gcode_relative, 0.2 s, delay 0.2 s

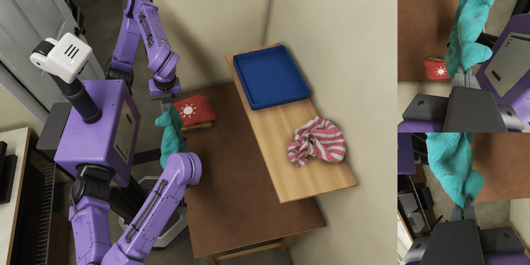R 350 -210 417, -20 14 -97, 95 26 -16, 8. L 293 44 494, -16 -4 -99, -96 -24 16, 5. Base. Camera 490 -502 1223, -9 52 -85, 100 4 -8

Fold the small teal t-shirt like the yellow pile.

T1 G91 G1 X5.9 Y13.1 Z-27.0 A4.4 B0.0 C-0.4 S7.7
T2 G91 G1 X10.4 Y-6.1 Z5.2 A0.3 B-1.2 C0.1 S6.4
